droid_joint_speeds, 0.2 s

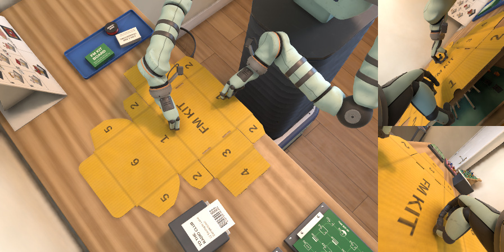R joints 55 18 -39 56 90 -62 -31, 584 -20 -2, 9 9 -99, 33 94 12, 0, tips 15 33 87, 16 45 89, 6 37 58. L joints 37 26 -69 120 25 -117 119, 386 29 15, 27 0 -96, -96 0 -27, 29, tips 13 -11 91, 13 -68 92, 5 -37 62. Torso joints 288. Base. Camera 816 345 979, -25 -31 -92, -76 65 -1

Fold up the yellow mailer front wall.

[0.01, -0.01, 0.00, -0.03, 0.01, 0.00, -0.02, 0.99, 0.000, 0.000, 0.000, 0.000, 0.000, 0.000, 0.000, -0.003, 0.008, 0.01, 0.03, -0.31, -0.24, -0.56, 0.29, 0.16, 0.64, 0.000, 0.000, 0.000, 0.000, 0.000, 0.000, 0.000, 0.000, 0.000, 0.000, 0.000, 0.000, 0.00]
